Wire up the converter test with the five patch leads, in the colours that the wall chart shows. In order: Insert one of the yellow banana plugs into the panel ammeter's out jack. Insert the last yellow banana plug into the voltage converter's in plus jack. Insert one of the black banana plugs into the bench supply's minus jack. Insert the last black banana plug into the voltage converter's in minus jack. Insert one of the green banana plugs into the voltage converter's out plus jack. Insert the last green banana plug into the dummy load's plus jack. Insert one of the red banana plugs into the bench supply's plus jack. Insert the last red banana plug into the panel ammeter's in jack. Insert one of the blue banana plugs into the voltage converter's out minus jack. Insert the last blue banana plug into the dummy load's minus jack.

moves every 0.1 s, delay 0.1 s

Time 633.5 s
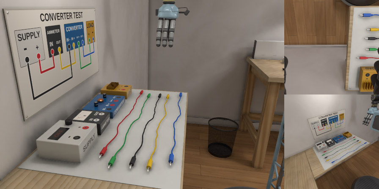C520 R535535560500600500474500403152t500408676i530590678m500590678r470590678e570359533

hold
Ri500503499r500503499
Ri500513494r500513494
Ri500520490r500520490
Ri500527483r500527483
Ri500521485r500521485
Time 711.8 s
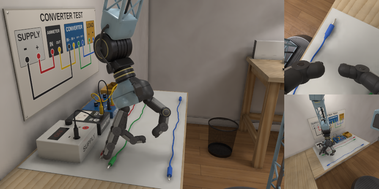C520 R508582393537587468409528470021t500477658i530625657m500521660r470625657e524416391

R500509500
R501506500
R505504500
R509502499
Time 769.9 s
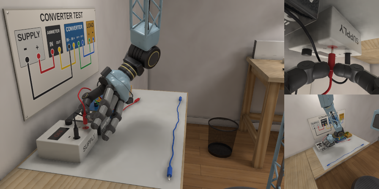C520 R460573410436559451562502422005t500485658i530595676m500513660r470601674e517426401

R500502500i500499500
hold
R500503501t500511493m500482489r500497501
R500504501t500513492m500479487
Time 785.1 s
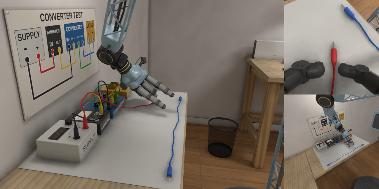C520 R511588492554578530561488421020t500477658i530625657m500520660r470624658e514447406

R506504501500497500500
R503502500
hold
hold
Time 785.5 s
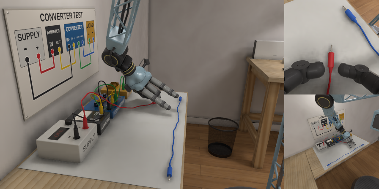C520 R514590492553578533565488425020t500477658i530625657m500520660r470624658e515448404

hold
R501501501
R502503502
R502505502
R502505502
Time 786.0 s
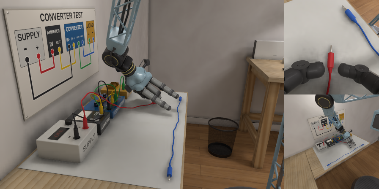C520 R514591492553578533564488424020t500477658i530625657m500520660r470624658e515448404

R503505503500500499500
R503506503
R502506502
R500506500
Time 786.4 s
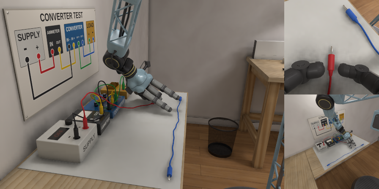C520 R515592493554578533564487425020t500477658i530625657m500520660r470624658e515451405

R500505500
R500505500
R500504501
R500504500
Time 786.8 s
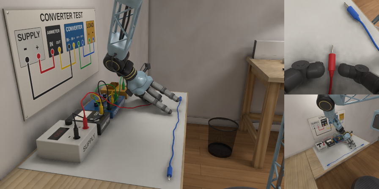C520 R515595493554578533564487424020t500477658i530625657m500520660r470624658e515452406

R500500500t500500501
hold
hold
R501500500
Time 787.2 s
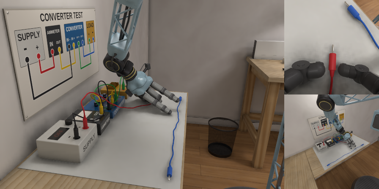C520 R515595493553578533564488424020t500477657i530625657m500520660r470624658e515453406

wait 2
Rt500502501m500497500
Rt500505500m500495500
Rm500495500
R500500500t500504500m500495500
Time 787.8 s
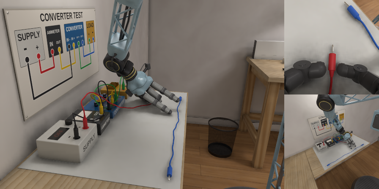C520 R515595493553578533564487424014t500480658i530625657m500517660r470624658e515453406

Rt500503500m500495500
Rt500503500m500495500
Rt500504500m500499500
Rt500501500
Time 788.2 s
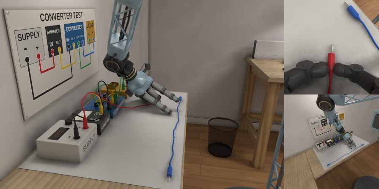C520 R515595493554578533564487424006t500483658i530625657m500513660r470624658e515453406

Rt500502498i500498501m500494497r500499500
Rt500505496i500495504m500487493r500496503
Rt500509494i500493506m500482489r500493506
Ri500492506m500484490r500493505
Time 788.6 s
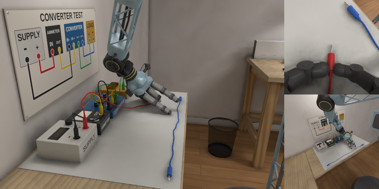C520 R515595493554578533564487424005t500484658i530621660m500512660r470618663e515453406

Ri500492506m500484490r500493505
R500500501i500492506m500483490r500492505
Ri500492505r500492506
Ri500492505r500492505
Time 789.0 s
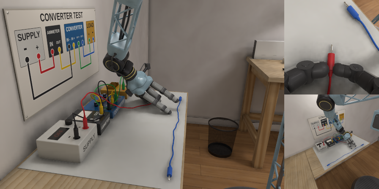C520 R515595493554578532564487425005t500484658i530612667m500512660r470615665e514452406

Ri500492505m500483489r500492505
Ri500492505r500492505
Ri500492504r500492505
hold
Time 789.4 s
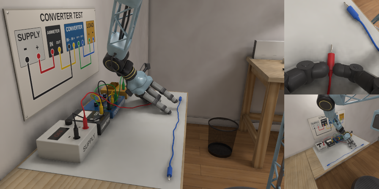C520 R515595493554578532564486425005t500484658i530602673m500512660r470614666e514452406

Ri500496502r500492505
Rt500511493i500497501m500482488r500492505
R500497501t500512492m500479486
R500493500t500514492m500478486r500492505
R499486499501503501500r500492505
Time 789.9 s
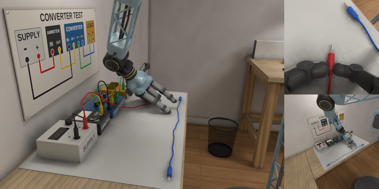C520 R515594493554578532564486425005t500484658i530595676m500512660r470612667e514452406

R498480497500507502500t500513492i500499500r500492505
R496473495497513502500t500510494i500498501m500484490r500492505
R495469492495519502500t500507496i500498501m500488494r500492504
R491466487496524504500i500499501m500488493r500496502
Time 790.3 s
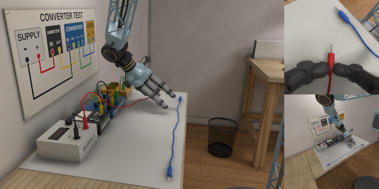C520 R514585491555580524555486418005t500484659i530594676m500512661r470600674e513445408

R488465482498526506500t500509495i500501500m500485492r500498501
R486465475501526509500t500510494m500483490r500498500e501456505
R484467473505524513500t500511493m500481488e507454494
R484470470509518517500t500513492m500479486r500498500e518454472
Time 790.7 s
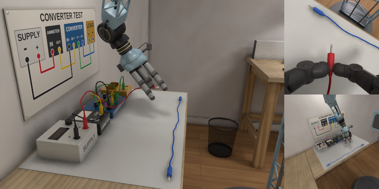C520 R509572483551586504525490404005t500484659i530594677m500512661r470595676e511429413

R483473468513510520500t500514491m500478485e530457451
R482475465514500522500e538459444
R481477464512491523500
R480479466508485523500
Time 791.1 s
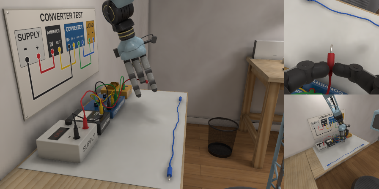C520 R501562470526595515514511402005t500484659i530594677m500512661r470594676e521411398

R480482468505482521500
R483487475502485516500
R488492484500489510500
R492495491498493507500
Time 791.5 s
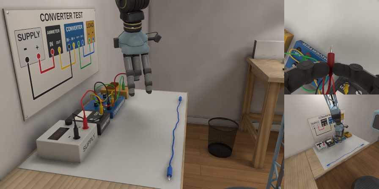C520 R494555459497597523529523407005t500484659i530594677m500512661r470594676e533393391

R493496491498494506500t500513492m500479486e494475532
R494495492498494505500t500511493m500481488r500500501e495479528
R495496491498494504500t500509495i500499500m500485491r500499501e500489510
R494496491498495505500t500507496m500488493e505498492
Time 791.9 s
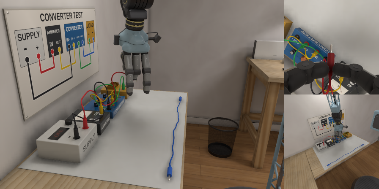C520 R491553455488597520536523410005t500484659i530594677m500512661r470595676e531383401

R493497489497493506500r500499500e512510471
R488495486495491509500i500501500e516520459
R483495483494489511500m500487492r500501499e518525455
R480495482493488512500e515527460
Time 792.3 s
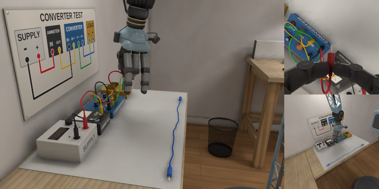C520 R487552450477596513543522412005t500484659i530594677m500512661r470593677e535385393

R476496479489485514500t500509495m500485491e507530470
R472498475485483515500t500510494m500483489r500501500e497532483
R469504474482483516500t500511493m500481488
R469512475480484515500t500513492m500479486
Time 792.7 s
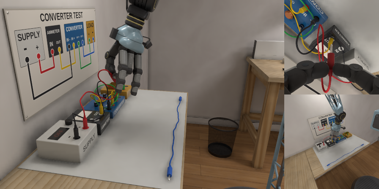C520 R476550441459591492556518419005t500484659i530594677m500512661r470595676e538396382

R474523479478485514500t500514491m500478484
R480532485477486513500
R488535493478488511500
R494534498480490509500
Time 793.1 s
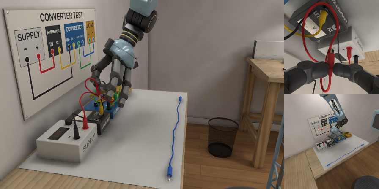C520 R466559432448575459569509428005t500484659i530594677m500512661r470595676e525412391

R499530500485493506500
R501526500490495504500t500515491m500477485
R501518500
R502513500t500511493i500499500m500482489r500499501
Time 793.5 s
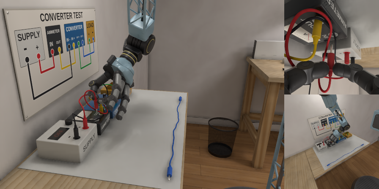C520 R465569432447563444574502433005t500484659i530594677m500512661r470595676e514431406

Rt500508496i500498501m500487493r500497501e500507499
Ri500499500r500498501
R500500500t500508495m500486492
Ri500501499m500487493r500501499
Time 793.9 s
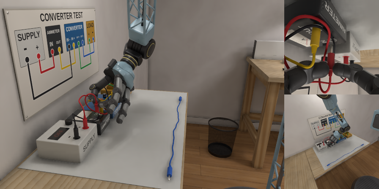C520 R465572432447562442575502434005t500484659i530593677m500512661r470593677e514435407

Rr500501499
R499502500
R498504500i500501500
R497506499
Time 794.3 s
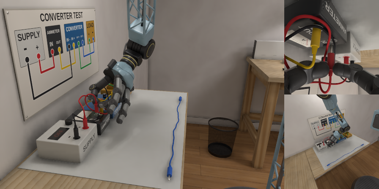C520 R465573432447562442575502434005t500484659i530594676m500512662r470594676e514435407

R497505498
R499504496
R502502496
R506501495
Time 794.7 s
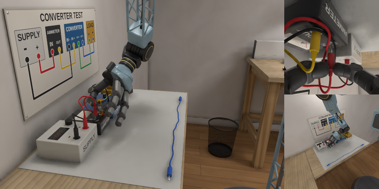C520 R464575431447562442575502434005t500484659i530594676m500512662r470594676e513436407

R509500493
R512500491m500486492r500501500
R512500491t500510494m500484490
R508499495t500511493m500482489
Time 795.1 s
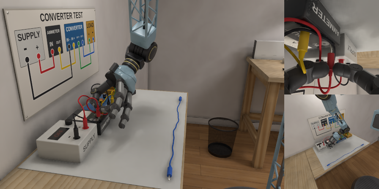C520 R467575428447562442575502434005t500484659i530594676m500512661r470594676e514436405

R501499500t500512492m500480487
R494499505t500514492m500478486
R490499509t500513492m500480487r500499500
R489498510t500514492m500478486
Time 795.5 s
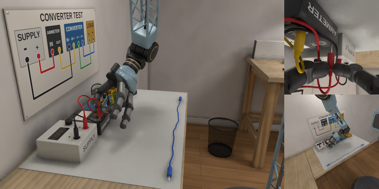C520 R467575428447562442575502434005t500484659i530594676m500512662r470595676e515436404

R491497508t500515491m500476484
R495498504t500513492m500479486
Rt500510494i500498501m500484490r500499501
Rt500508495m500487492
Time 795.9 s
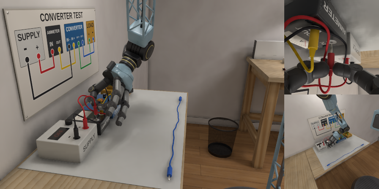C520 R464574430447562442575502434004t500484659i530594676m500512662r470594676e514435407

Ri500499500
Ri500501500r500501500
R500500500499500500500i500501499
R499501501499500499500
R499502502498500498500
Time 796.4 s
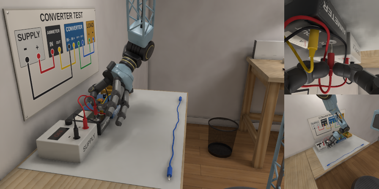C520 R464574430447562442575502434005t500484659i530594677m500512662r470594677e513435407

R499502501
R500503500
R500504500
R500504500
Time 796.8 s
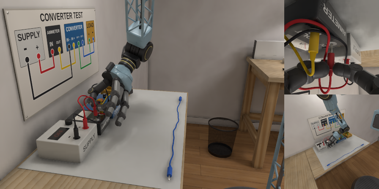C520 R464575431448562441575499434005t500484659i530594676m500512662r470594677e513436408

hold
R500501500
hold
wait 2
Rt500509495i500501500m500485491
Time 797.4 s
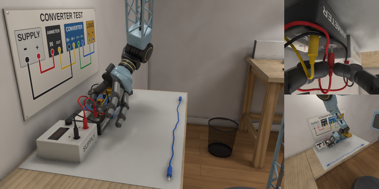C520 R464576431448562441575499434005t500484659i530594676m500512662r470594677e513437409

R500501500t500510494m500484490
R500502500
hold
R500502501t500511494m500483490
R500503501t500512492m500480487
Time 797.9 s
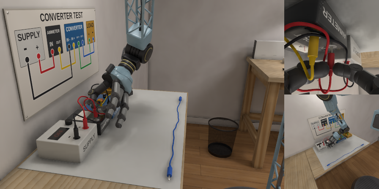C520 R464576431448562441575499434005t500484659i530595676m500512662r470594677e513437409

R501504500t500514491m500477485
R501504500t500516490m500475483
R500504500t500517489m500473481
R500504500t500519487m500470478
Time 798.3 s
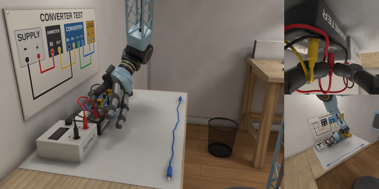C520 R464577431448562441575499434004t500484659i530595676m500512662r470594677e513438409

R500504500
R501504500
hold
R500503500
